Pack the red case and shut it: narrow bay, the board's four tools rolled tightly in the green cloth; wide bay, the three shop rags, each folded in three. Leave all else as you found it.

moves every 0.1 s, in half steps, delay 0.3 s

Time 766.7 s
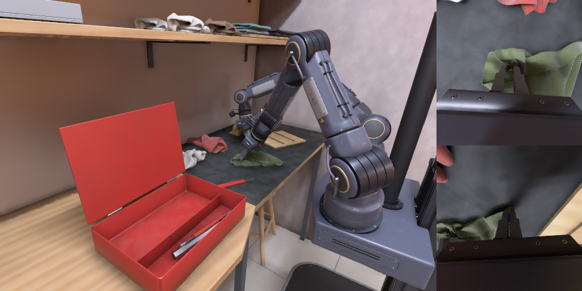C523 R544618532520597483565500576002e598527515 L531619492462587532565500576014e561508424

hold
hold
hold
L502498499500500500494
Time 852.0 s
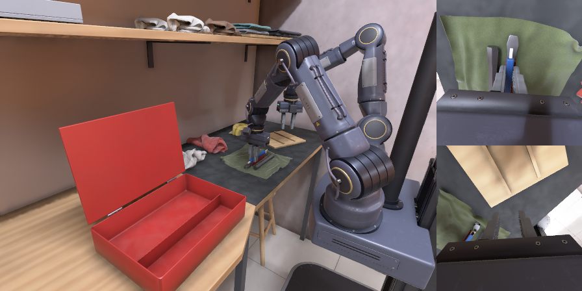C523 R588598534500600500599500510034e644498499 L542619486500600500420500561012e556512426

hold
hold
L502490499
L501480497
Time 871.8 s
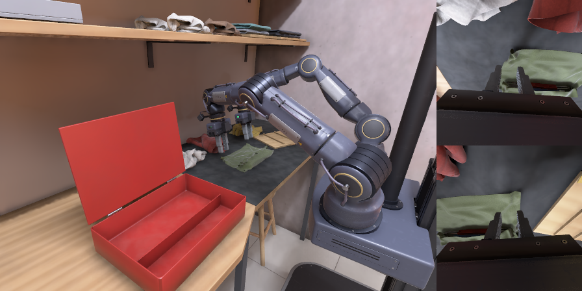C523 R542611532521597484561500580028e599526515 L511611491521597484561500579028e533537431

R539498462507500510500 L546500472508500509500
R539498457507500510496 L548498470508500509496
R540498459507500510500 L548498470507500510500
R538498460508500509497 L546498472507500510500
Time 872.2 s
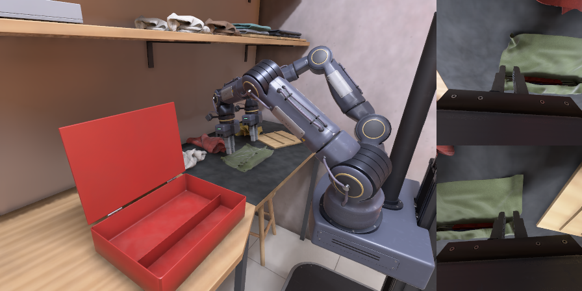C523 R550611525515598489561500580014e608517513 L519611486514598489561500579013e534527422

R538498460508500509500 L546500472507498510500
R538498460507500510495 L548498470508500509491
R539498462507500510500 L545498470507500507500
R538498463506500508500 L543498471507500507500
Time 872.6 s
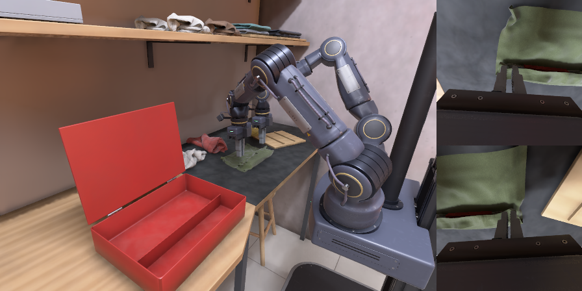C523 R557611517508600494561500580004e617509508 L529611480507600494561500579009e539517415

R524498474503500505500 L529498483
L510498493501500502500
hold
hold
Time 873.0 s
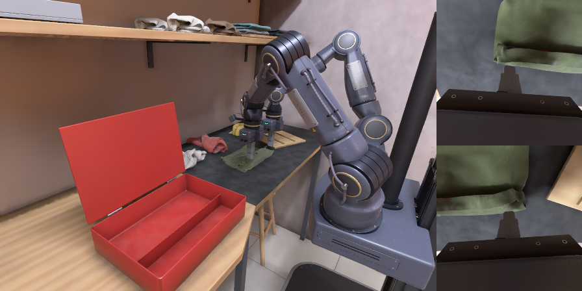C523 R565611509501600499560500580000e625503504 L538611474501600500561500579000e544510409

hold
hold
L503498501
hold
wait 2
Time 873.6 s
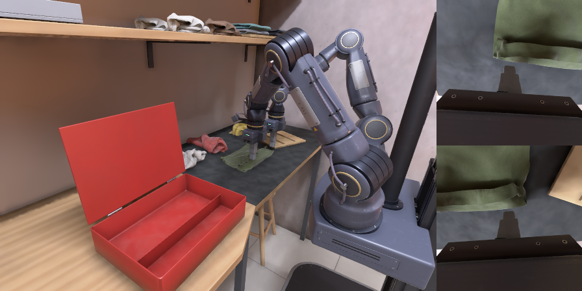C523 R566611508500600500561500580000e626502503 L539611474500600500561500579000e545509408

R503510501 L498510497
R503520505 L497520495
R503524508 L496524493
R500520507 L494520494
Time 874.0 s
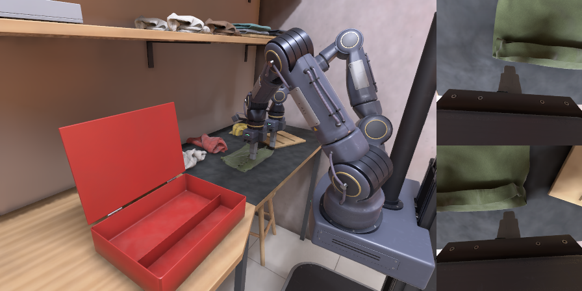C523 R566611508500600500561500580000e626502503 L539611474500600500561500579000e545509408

R494512509 L488512501
R486504512 L484504508
R483500514 L482500512
R482498512 L483498514
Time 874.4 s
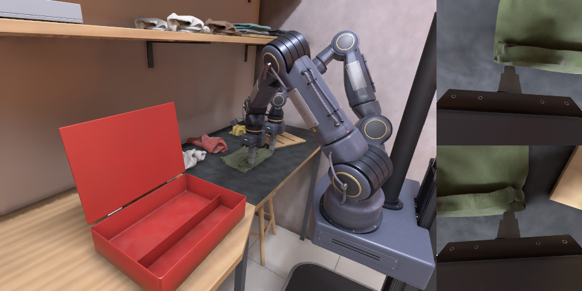C523 R566616510500600499561500580000e624504504 L538616473500600500561500579000e544511410

R482498512 L483498514
R482500512 L485500513
R483500514 L482500512
R485498513 L482498512
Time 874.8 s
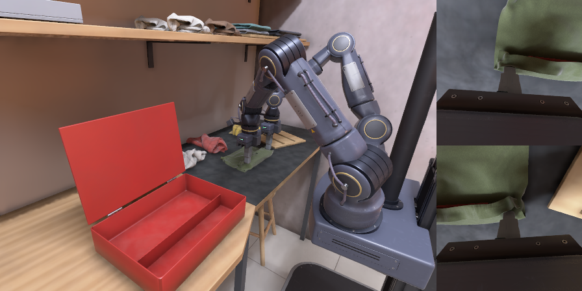C523 R563616513500600500561500580000e621505506 L534616476500600500561500580000e542513412

R483500511498500497500 L483500511499500498500
R485504510497500495500 L486504512497500495500
R483506511496500493500 L486506512494500494500
R485504510494500492500 L485504510493500493500
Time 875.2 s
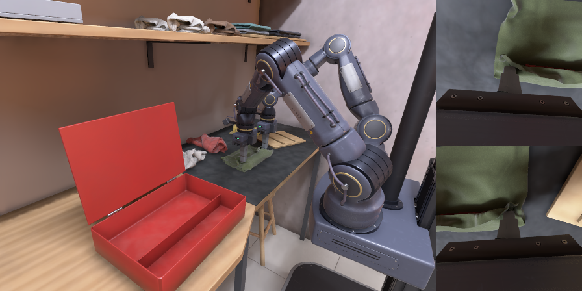C523 R559616516500600500561500580000e618507507 L531616479501600500561500580000e541515414

R483502511494500492500 L483502511494500492500
R485502513496500493500 L482502512496500493500
R483502514497500495500 L483502514497500495500
R481498515497500495510 L481498515497500495510
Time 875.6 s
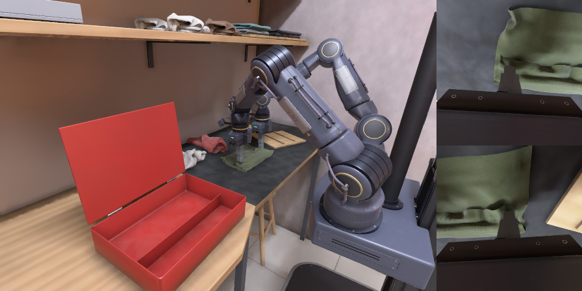C523 R555617518506600495561500580000e614511509 L527618482506600496561500580000e538519417

R480494516496500493507 L478494515496500493507
R477488520493500493516 L474488515494500492516
R475482524493500493500 L471482517492500491500
R473476525493500490518 L469476518492500491518
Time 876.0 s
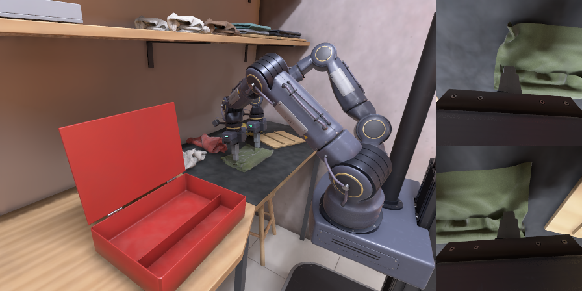C523 R551618522510599492561500580000e609515511 L523618485510599493561500579000e536524421

R473472525492500488500 L466472518493500490500
R473472525492500488500 L467472515493500490500
R484482516 L480482509496500493500
hold
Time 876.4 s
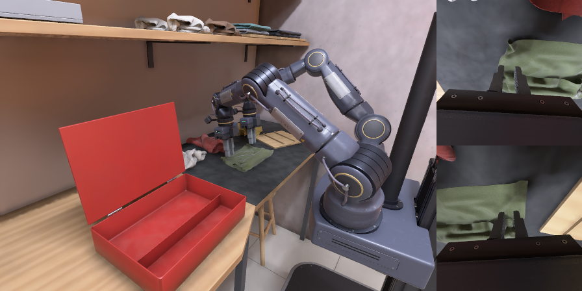C523 R546615526516598488561500580015e604520513 L517615488516598488561500580019e534530426

hold
hold
L526496507504500507516
L552494513508500512531e516464484
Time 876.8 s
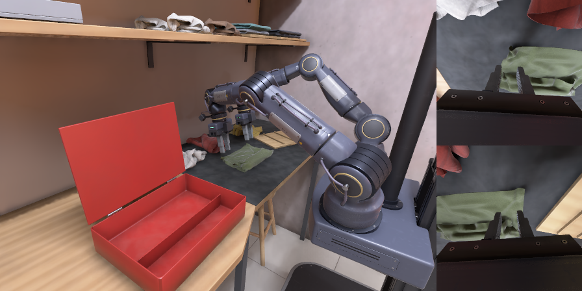C523 R543611530521597484561500580028e599525514 L513611491521597485561499579028e533536430

L566492516510500515500
R502498499 L566492516512500514540
L563492515512500514534
L563492515512500514533
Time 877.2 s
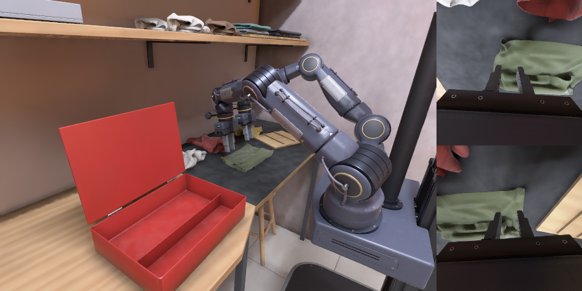C523 R543611530521597484561500580028e599525514 L519610493515598488561500579033e535532429

L561494515512500514500
L557496513511500512506
L548506506506500508500
L536516500502500503500
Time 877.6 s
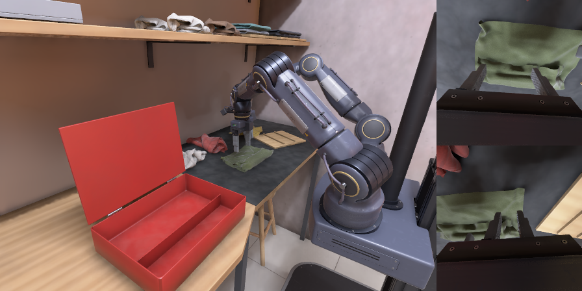C523 R543611530521597484561500580028e599525514 L532609496505600496561500579088e541523426

L530522494
L524520493
L517516496
L508512497
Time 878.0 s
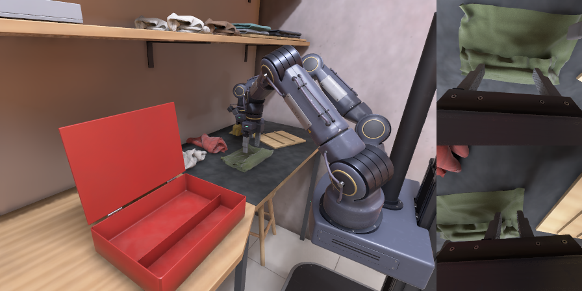C523 R543611530521597484561500580028e599525514 L541611498500600500561500580090e546519427

L502510499
L501510497
hold
hold
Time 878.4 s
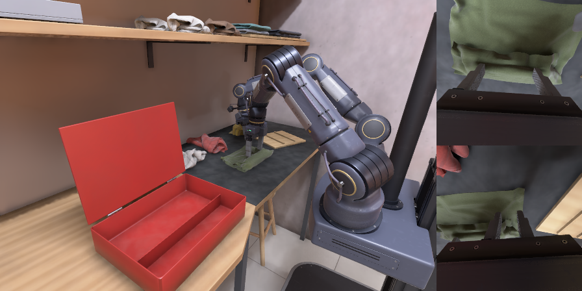C523 R543611530521597484561500580028e599525514 L544615497500600500561500579090e547519428

L506498494
L511500491
L514500488
L514498488
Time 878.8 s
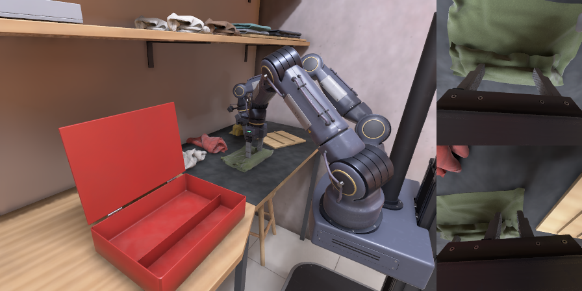C523 R543611530521597484561500580028e599525514 L544616497500600500561500579090e547519428

L514498488
L514500488
L514500488
L512500489
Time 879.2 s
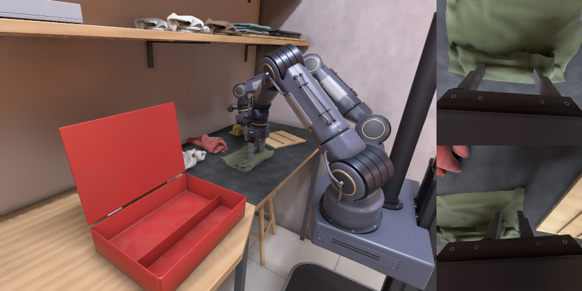C523 R543611530521597484561500580028e599525514 L547616495500600500561500579090e548518427

L509502492
L507506493
L507508493
L508508494
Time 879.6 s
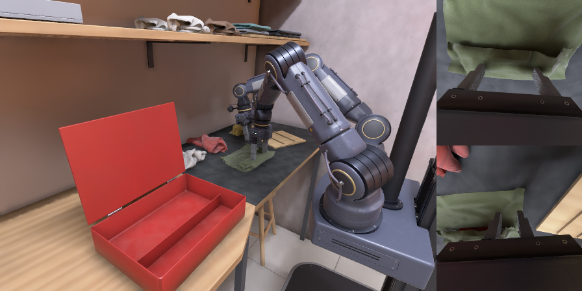C523 R543611530521597484561500580028e599525514 L549616493500600500561500579090e548517426

L509506492
L511502491
L511498491
L512498492
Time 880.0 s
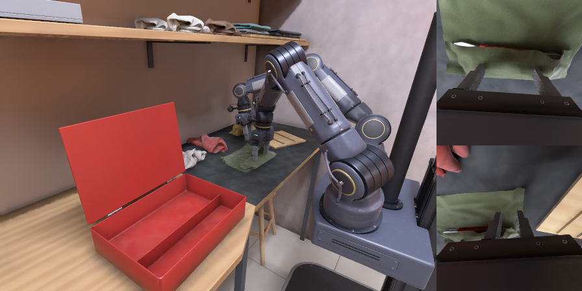C523 R543611530521597484561500580028e599525514 L551618492500600500561500580090e549516426

L507500493
L504498495
L501488497
L500476500
